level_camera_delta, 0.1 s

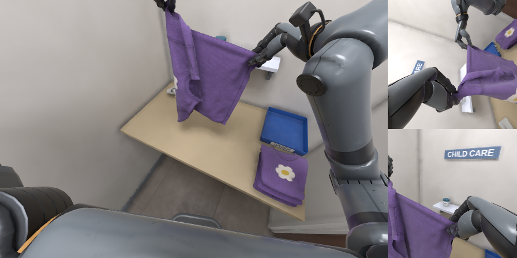R 170 173 390, -47 78 42, 29 -31 90, 0, tips 16 40 124, 24 50 125, 6 50 126, -13 48 121. L -72 73 484, 13 80 59, -98 18 -3, 0, tips 17 -39 124, 24 -55 126, 6 -51 126, -13 -48 121. Base. Head 8 52. Camera 632, 0 79 62, 100 0 0

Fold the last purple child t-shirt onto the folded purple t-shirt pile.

R508484494501506492500t508541476i498474486m500485491r499500500 L504504502506513503500t506460477i498526487m500515492r500500500 B500500500
